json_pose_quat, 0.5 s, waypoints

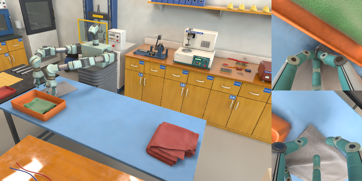R 615 -209 72, 0 0 -100, -99 -11 0, 47, tips 0 -31 147, 27 15 147, -28 15 147. L 652 -27 36, 20 5 -98, 87 -46 16, 5, tips 0 9 147, 9 -6 148, -10 -6 148. Base. Camera 1616 1232 940, -79 -36 -50, -45 89 5
{"right": {"position": [0.615, -0.209, 0.072], "rotation": [0.000, 0.744, -0.668, 0.000], "gripper": 0.047, "thumb": [0.000, -0.031, 0.147], "index": [0.027, 0.015, 0.147], "middle": [-0.028, 0.015, 0.147]}, "left": {"position": [0.652, -0.027, 0.036], "rotation": [0.033, 0.848, 0.519, 0.099], "gripper": 0.005, "thumb": [0.000, 0.009, 0.147], "index": [0.009, -0.006, 0.148], "middle": [-0.010, -0.006, 0.148]}, "base": [0.000, 0.000, 0.000]}

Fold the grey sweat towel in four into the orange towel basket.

{"right": {"position": [0.620, -0.205, 0.068], "rotation": [0.000, 0.697, -0.717, -0.001], "middle": [-0.028, 0.015, 0.146]}, "left": {"position": [0.651, -0.036, 0.035], "gripper": 0.049, "thumb": [0.000, -0.026, 0.122], "index": [-0.031, 0.018, 0.108], "middle": [0.032, 0.019, 0.106]}}
